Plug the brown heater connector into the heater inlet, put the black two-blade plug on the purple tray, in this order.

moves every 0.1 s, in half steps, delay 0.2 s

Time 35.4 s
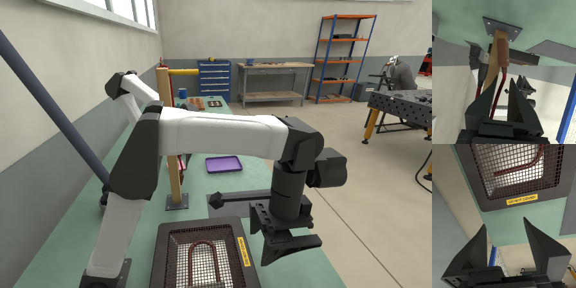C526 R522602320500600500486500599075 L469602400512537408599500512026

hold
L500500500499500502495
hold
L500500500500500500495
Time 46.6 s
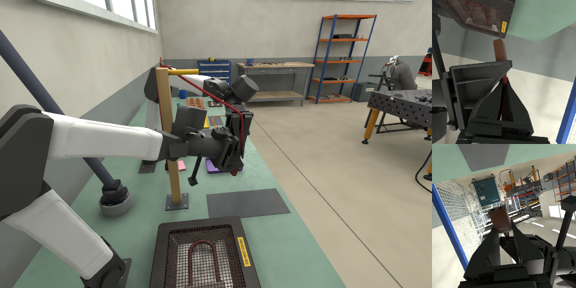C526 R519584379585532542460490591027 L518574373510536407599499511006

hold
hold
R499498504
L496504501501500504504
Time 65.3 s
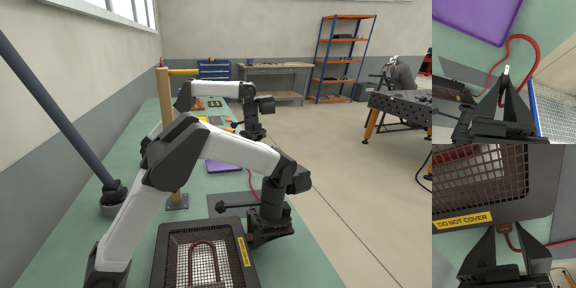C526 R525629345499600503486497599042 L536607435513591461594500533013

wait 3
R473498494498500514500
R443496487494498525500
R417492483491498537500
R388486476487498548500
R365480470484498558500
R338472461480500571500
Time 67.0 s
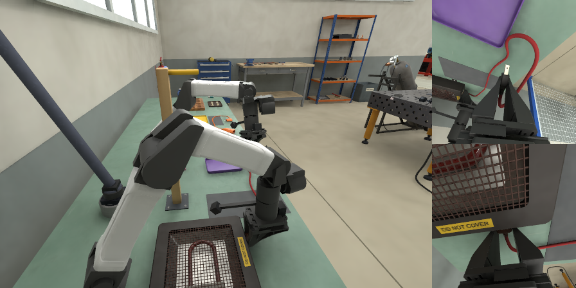C526 R520630345497600502483498599027 L536607435513591461594500533013

hold
R485504495498502512500
R494502494501504511500
R517500499502504499500
R541500508505502485500
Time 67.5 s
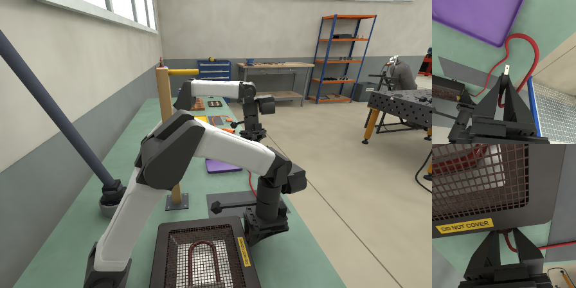C526 R522629345499600503484497599027 L536607435513591461594500533013

R543500509505502483500
hold
hold
hold
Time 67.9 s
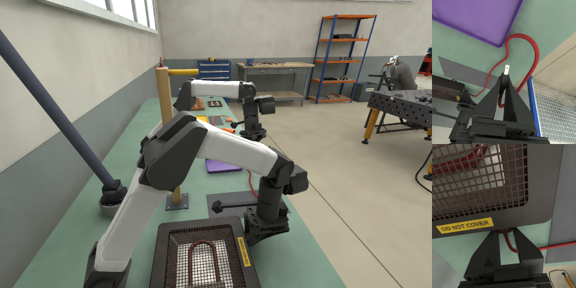C526 R523629345498600503485497599027 L536607435513591461594500533013

hold
R507504504501500496500 L466506517515498507500
R482504499500500508517 L429512533528494511500
R476504497499500510500 L407514545537492515500
L408516543537494515500
L419528538538496514500
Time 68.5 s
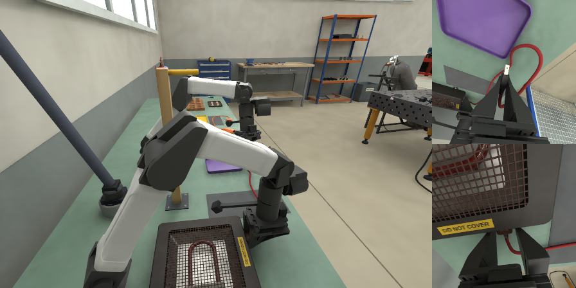C526 R521629345496600503485496599044 L528608439510596472594501535013

R490498497 L431544534536496513500
R497482497 L446560526534498512500
R506462495499502502500 L456568520530500511500
R513444485499504498500 L471564514520500508500
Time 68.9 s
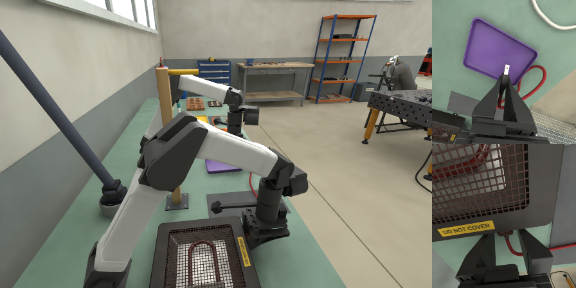C526 R521629345496600503486496599044 L513615446501600496592501538013

R519436472498504491500 L483554507513500506500
R525430453498506485500 L493542502
R529426440498508479500 L498532501
R527424431499510475500 L500520500
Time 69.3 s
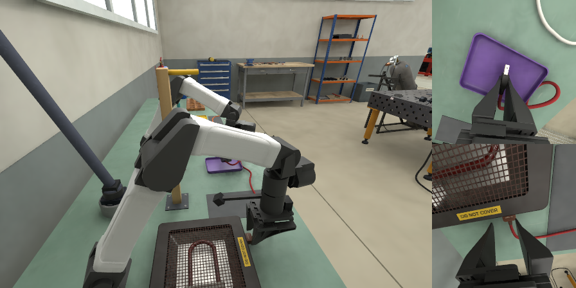C526 R524619341499600502488498599044 L508626448496600509593500538013

R523428432499510475500
R515450452499508483500
hold
R500494492
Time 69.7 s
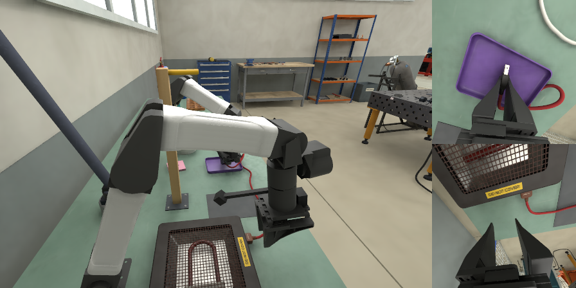C526 R529605329515599501494500600044 L508628448496599510593500538013

hold
L501510498498500499513
hold
hold
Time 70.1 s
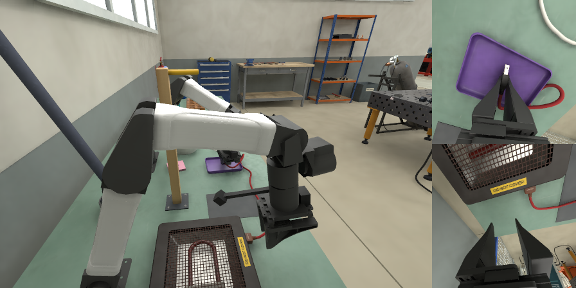C526 R529604328516599501495500600044 L508628448496599510593500538013

hold
hold
hold
L500502500
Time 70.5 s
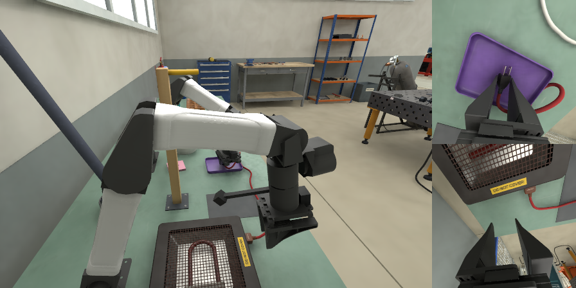C526 R529604328516599501495500600044 L508629448496599510593500538026

L494494513
R500498500 L490484526
L488476534
L483474535
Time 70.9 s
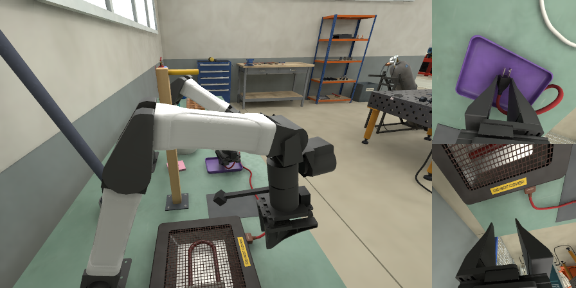C526 R529604328516599501495500600044 L507628450496599510593500538026

L481466536496500499500
L478456537492500498500
L474438538485500493500
L469424539480500492500
